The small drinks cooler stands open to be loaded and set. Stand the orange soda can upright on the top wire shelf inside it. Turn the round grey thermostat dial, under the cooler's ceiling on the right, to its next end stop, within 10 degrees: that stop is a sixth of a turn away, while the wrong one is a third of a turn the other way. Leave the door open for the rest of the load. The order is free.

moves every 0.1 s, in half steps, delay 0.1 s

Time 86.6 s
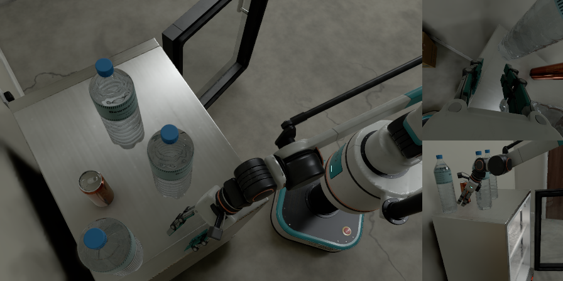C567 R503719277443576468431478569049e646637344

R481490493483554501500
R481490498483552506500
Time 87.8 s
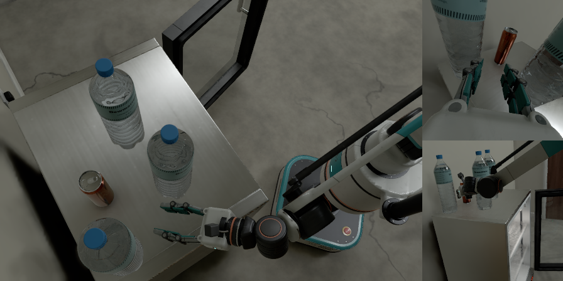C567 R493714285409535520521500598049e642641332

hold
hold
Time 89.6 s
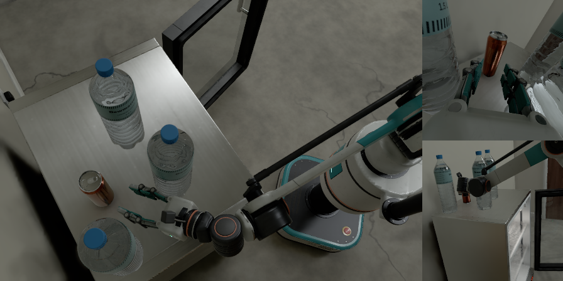C567 R470716297413535536538500593049e624652328

R456500523
R472500515
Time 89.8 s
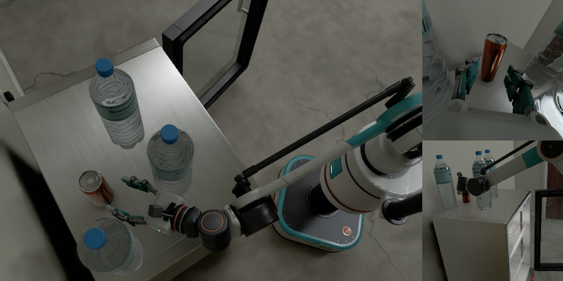C567 R463717300413534536539500592074e620655328

R489498510
R499496503
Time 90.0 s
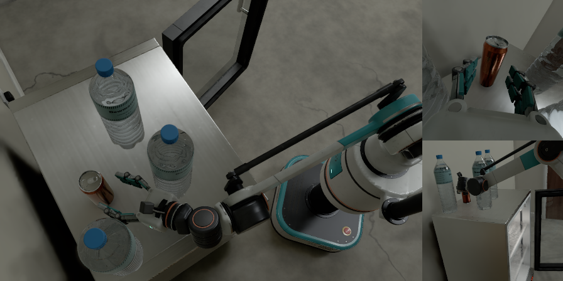C567 R460717302413534537539500592073e618657328

hold
hold
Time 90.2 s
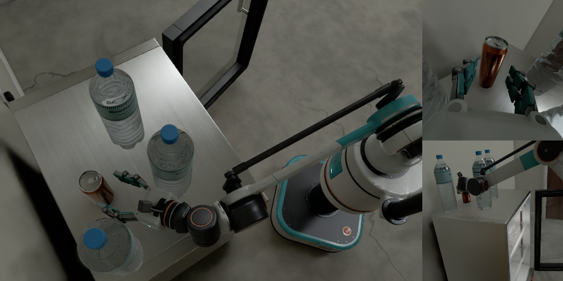C567 R459717302413534537539500592073e617657328

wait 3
R504494500
hold
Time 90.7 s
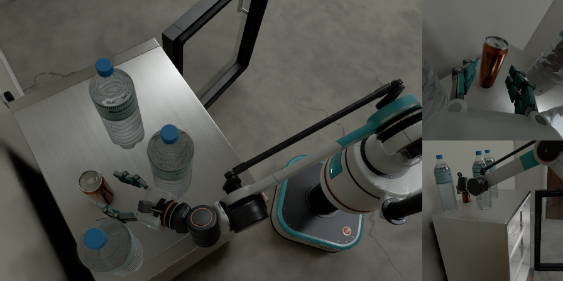C567 R459717302413534536539500592073e617657328

hold
hold
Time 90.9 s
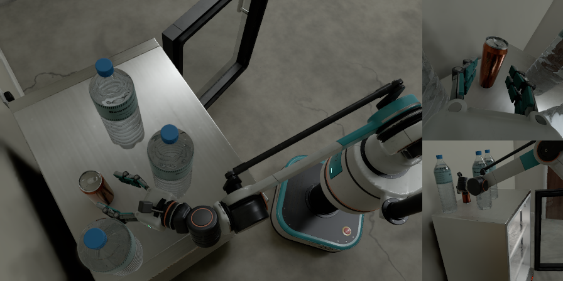C567 R459717302413534536539500592073e618657328

R490498507
R476500511
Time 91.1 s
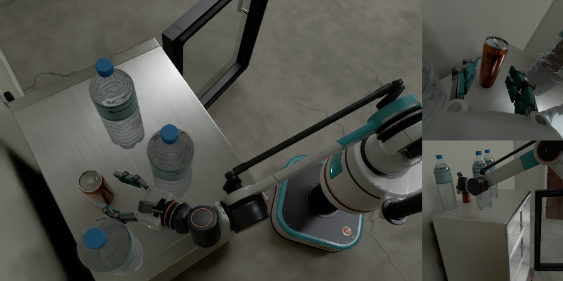C567 R459717302413534536539500592073e618657328

R467502513
R465502514
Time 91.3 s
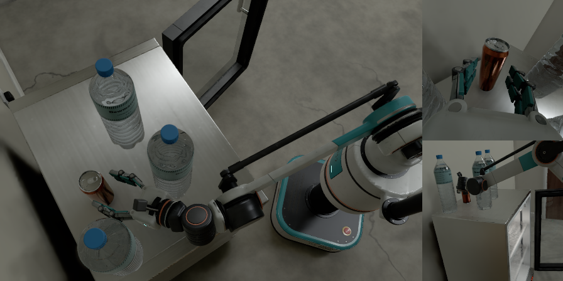C567 R455717303413534536539500592073e616659328

R464500517500502500500
R466500518
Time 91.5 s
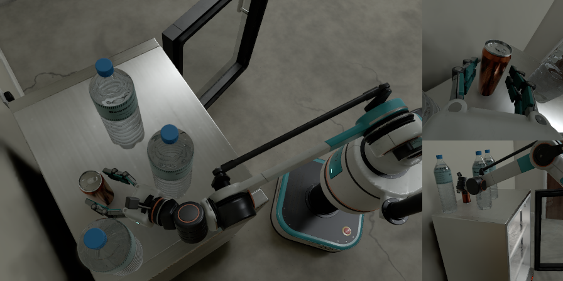C567 R451718304413534537539500592073e613662328

R472500515
R479498512
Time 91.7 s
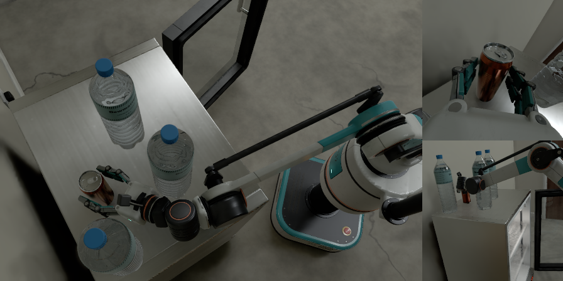C567 R447719306414534537540500592073e610664328

R490496507
R499496503
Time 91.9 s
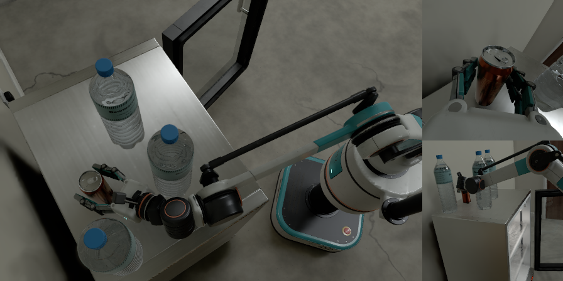C567 R445719307414534537540500592073e608666328

hold
R503496501500500500477
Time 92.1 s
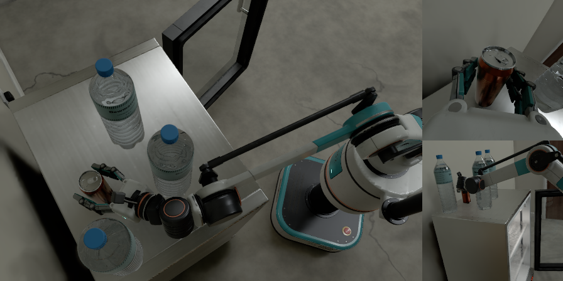C567 R444719307414534537540500592073e608667328

hold
hold
hold
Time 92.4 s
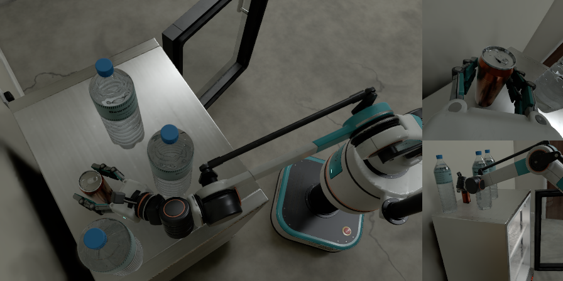C567 R444719307414534537540500592073e608667328

hold
R504496503
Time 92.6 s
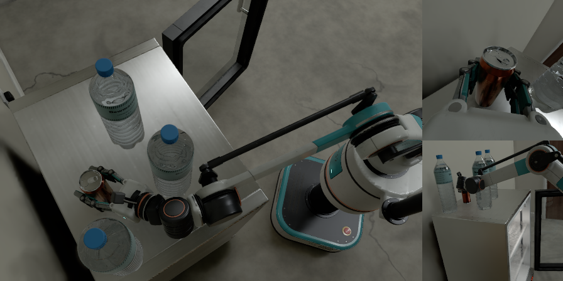C567 R444719307414534537540500592057e608667328

hold
R504496503500500500492
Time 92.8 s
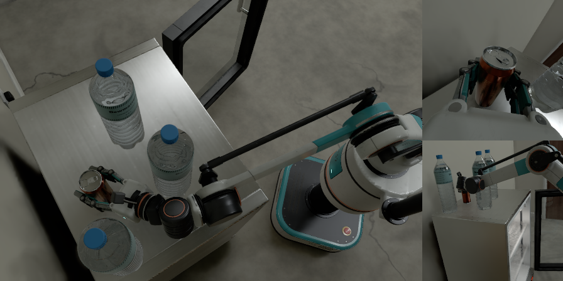C567 R444719307414534537540500592057e608667328

hold
hold
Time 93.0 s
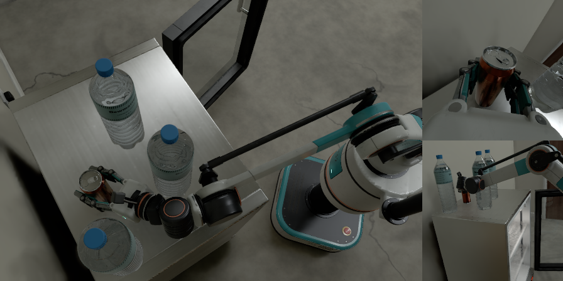C567 R444719307414534537539500592057e608667328

hold
hold
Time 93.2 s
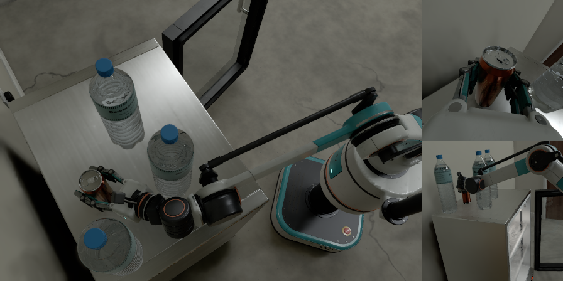C567 R444719307414534537539500592057e608667328

hold
R506480499
R514464496
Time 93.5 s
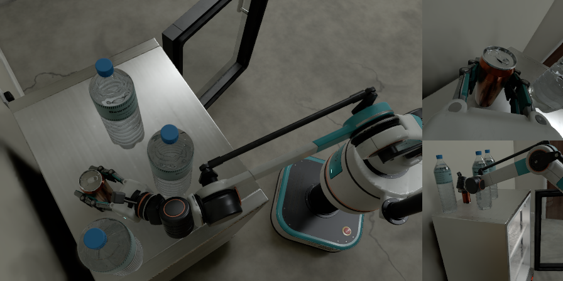C567 R444719307414534537540500592057e608667328

R538458487
R562464478
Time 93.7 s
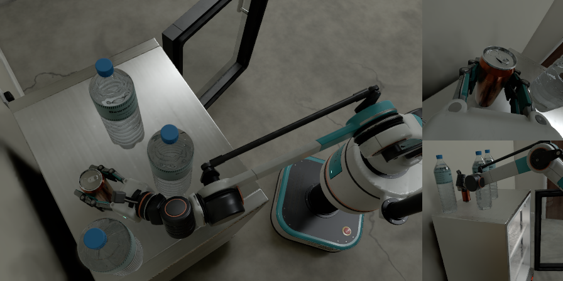C567 R446715306414535537540500592057e609665328

R580476472
R583488470
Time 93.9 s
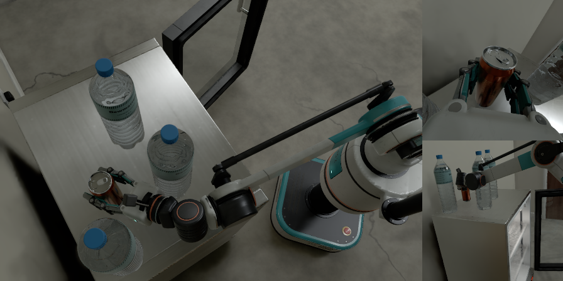C567 R454711303414534537539500592057e614660328

R582496468
R581496466
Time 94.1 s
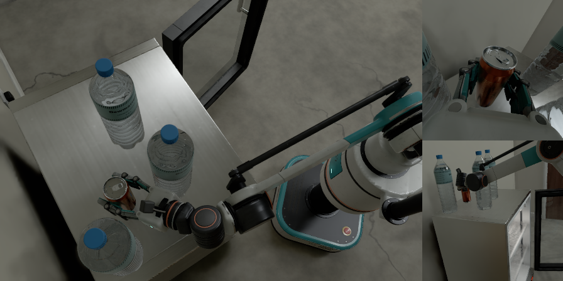C567 R463711300414534537539500592057e620655328

R583496466500498500500
R581496466500494500500
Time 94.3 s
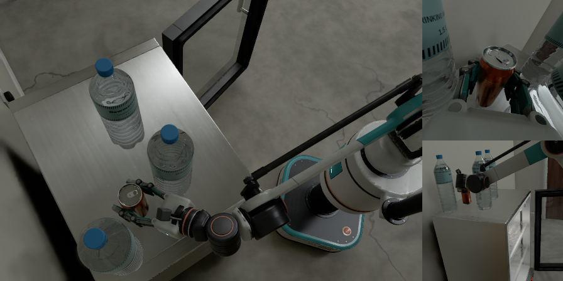C567 R472711296414534537539500592057e625651328

R573496466498482501500
R557496467500472500500
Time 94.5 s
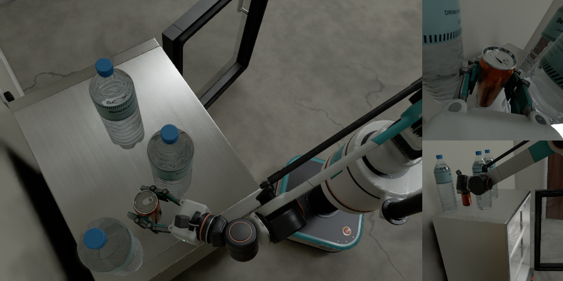C567 R481711292412534533535500594057e631647328

R540496472500466500500
R527496477499464498500
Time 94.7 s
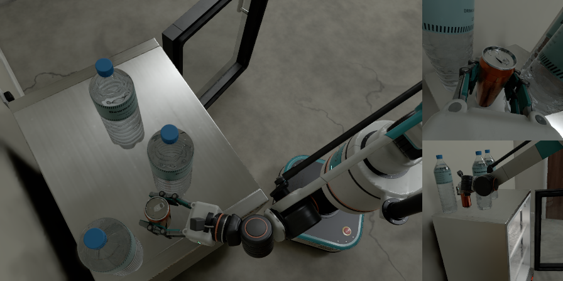C567 R486711288409534523524500597057e637644331

R519498480499462498500
R516496482500462500500
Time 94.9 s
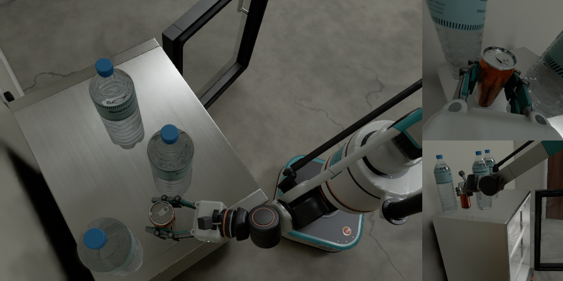C567 R489711286407535510511500599057e641641334

R514496482500462500500
R512496483500462500500
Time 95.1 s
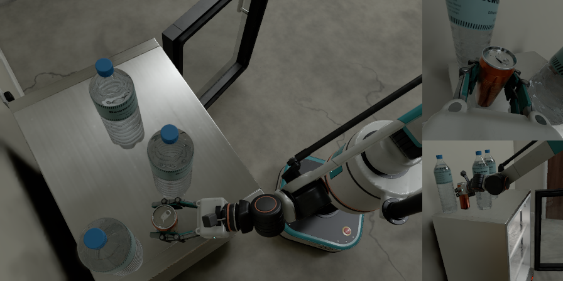C567 R490712284406534496496500600057e643639337

R510494484500464500500
R510494489500468500500
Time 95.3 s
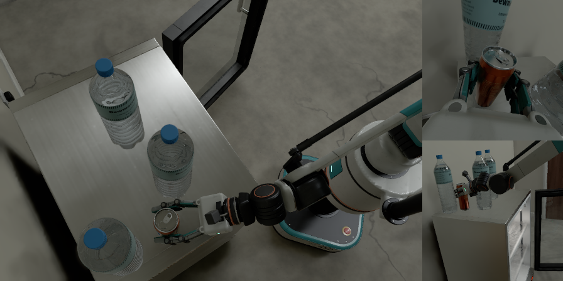C567 R491712282408535483482500598057e645638340

R510494493500472500500
R510494493501476502500
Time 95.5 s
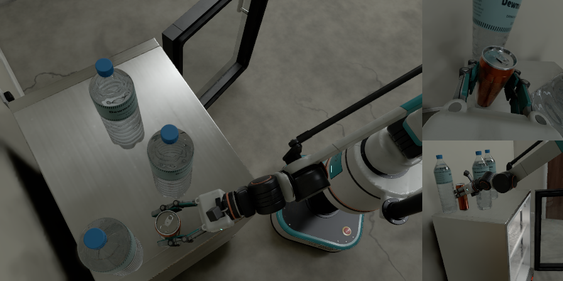C567 R492712280410535473471500596057e646637342

R512494497501476502500
R516494501498476501500
